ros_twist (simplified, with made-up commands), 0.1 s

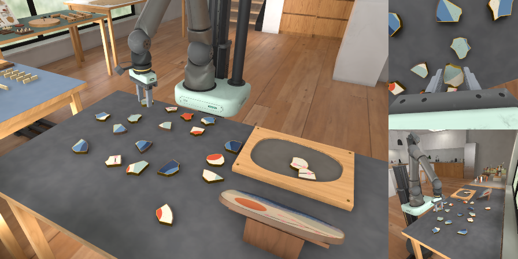R 392 -60 860, 0 -1 -100, -33 -95 1, 45. Base. Camera 1115 514 1339, -74 -37 -56, -46 89 1

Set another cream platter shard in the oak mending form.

twist: {linear: {x: 0.009, y: 0.278, z: 0.000}, angular: {x: 0.00, y: -0.01, z: 1.08}}
gripper: {position: 0.035}
cmd_vel: {linear: {x: 0.000, y: 0.000}, angular: {z: 0.00}}
